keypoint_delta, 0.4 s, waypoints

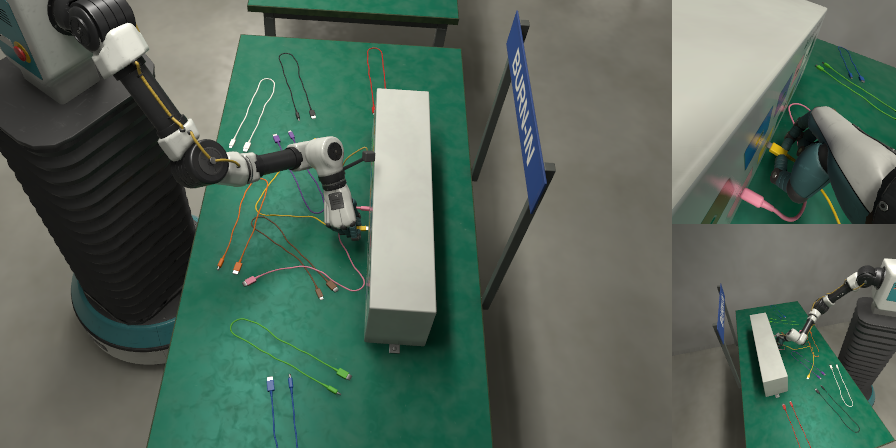R 96 1310 895, 39 92 -2, -2 -1 -100, 2, tips 19 34 106, 19 54 108, 7 46 62, -10 44 55, -22 42 50. Base. Camera 1344, 3 82 57, 100 -3 0

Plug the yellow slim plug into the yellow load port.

R501498500496502498497502507t499509494i503486490m500500500r500500501l501500501 B500500500
